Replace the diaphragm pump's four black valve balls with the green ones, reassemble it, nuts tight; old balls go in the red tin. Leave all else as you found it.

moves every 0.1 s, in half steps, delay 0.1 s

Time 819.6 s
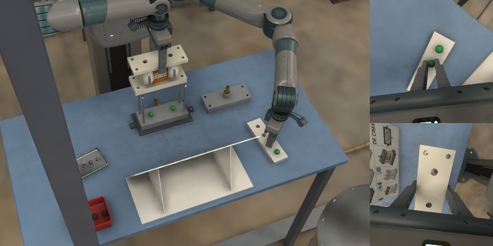C554 R489808539500600500463500593075e405742520 L595881509500600500452500412019e595806594

Re512504498
hold
hold
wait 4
R494492501
hold
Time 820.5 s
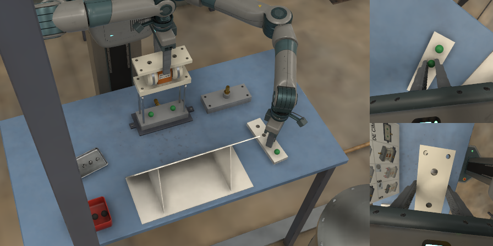C554 R492809540500600500463500593075e409743520 L595881509500600500452500412019e595806594

hold
hold
hold
R495506503
R495516503
R496522501
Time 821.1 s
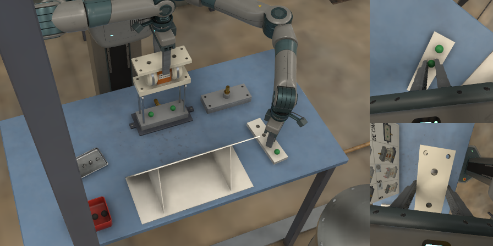C554 R491810540500600500463500593075e409744519 L595881509500600500452500412019e595806594

R498518502
R498512502
R498512502
R496522501
R496536501e508518489
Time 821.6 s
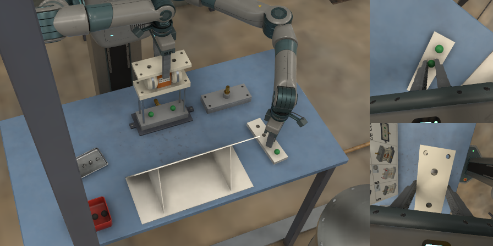C554 R491815540500600500463500593075e409745518 L595881509500600500452500412019e595806594

R496556501e510524485
R498572502e513532482
R498582502e515538478
R496586501e518542476
R496588501500500500500e518542476
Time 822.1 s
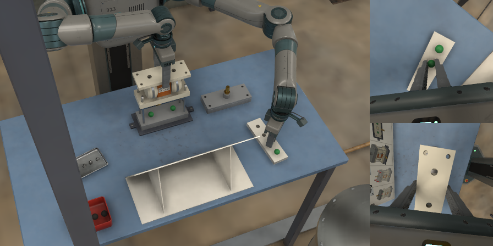C554 R491829540500600500463500593075e410750515 L595881509500600500452500412019e595806594

R496588501e520544477
R496586501e521546479
R496580501e521544481
R496568501e518538484
R495550503e514530488
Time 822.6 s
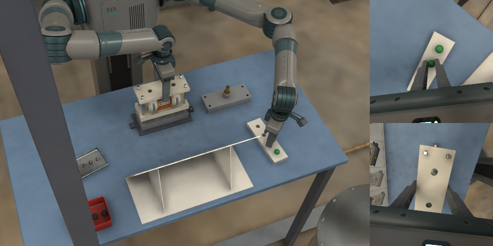C554 R491848540500600500463500593075e414759510 L595881509500600500452500412019e595806594

R495528503e509520491
Re505512495
hold
hold
R498500502500500500523
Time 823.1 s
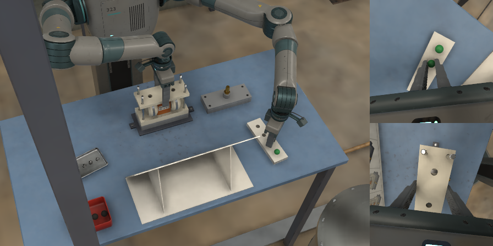C554 R491853540500600500463500593075e416762509 L595881509500600500452500412019e595806594

hold
hold
hold
R496494499 L496494501
R496470501 L492474503500496500500
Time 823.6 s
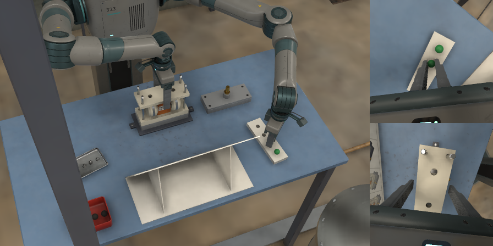C554 R491854540500600500463500593098e416763509 L595881509500600500452500412019e595806594

R496440501 L481448503500492500500e496474497
R496406501 L454426510500486500500e498460502
R489386494 L424420520500482500500e499458504
R462396470500496500500 L397424526500478500500e498458502
R431422444500492500500 L381428529502474500500
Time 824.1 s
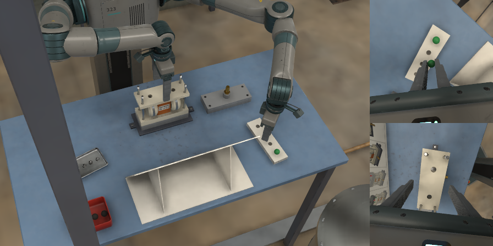C554 R490837539500600500463500593098e410755512 L585869511500600499461499408019e596799596

R404456420500490500500e387506486 L374430531502472500500
R392480410500490500460e377522482 L371432528502472500500
R386504407500490500460e377534482 L370432530502472502500
R390522409500490500460 L370432532502474502500
R395546412500490502466 L370432532502472502500
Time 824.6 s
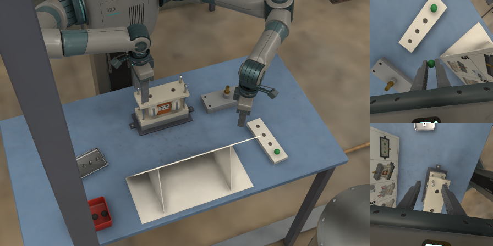C554 R470833521501600500457500590056e385759508 L560855517500600500479500402019e594790595

R401568417500490502500 L370434532502474500500e468452469
R406584420500490502500 L370432530500472500500e463450464
R410594424498490502500 L372434530500472500500e459446464
R413598429498490500500 L370432532500472502500e455444463
R415598431498490500500 L372434532502472502500
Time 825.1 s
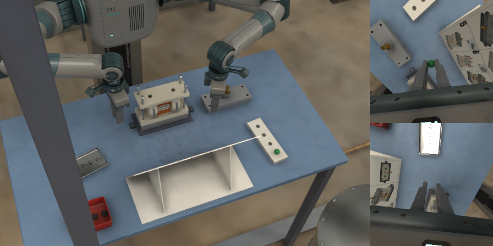C554 R453847505500600500451500587024e370770506 L536843522501600499497499400019e589782591

R419596432498490500500 L370438532502474502500
R421594434500490502500e437562503 L368442532502474502500
R432584442 L366454533500474500500
R442568453500494500500 L364464535500472500500e426448453
R464542471498496500500 L363478537500472502500e420452452
